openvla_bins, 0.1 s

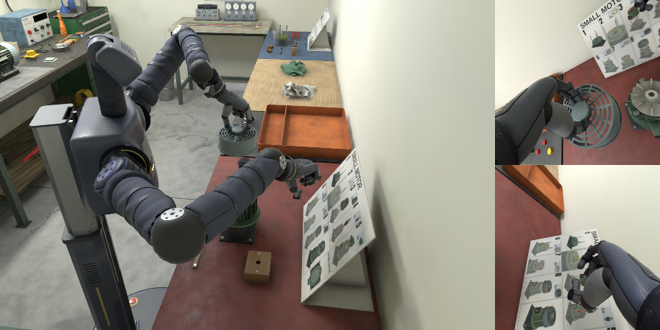R 159 72 1058, 35 75 57, 48 -66 57, 10, tips 17 29 106, 18 64 108, 7 43 74, -10 41 66, -22 39 60. L -33 -120 1249, 1 84 55, -99 7 -10, 34, tips 15 -22 124, 24 -71 125, 6 -71 125, -10 -43 56, -22 -42 51. Base. Camera 873, -1 -84 -54

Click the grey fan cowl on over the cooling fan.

128 128 128 128 128 128 26 128 128 128 128 128 128 128 128 128 128 128 128 128 128 128 129 140 113 128 128 128 51 128 128 128 128 128 128 128 128 128 128 128 128 128 128 128 128 128 128
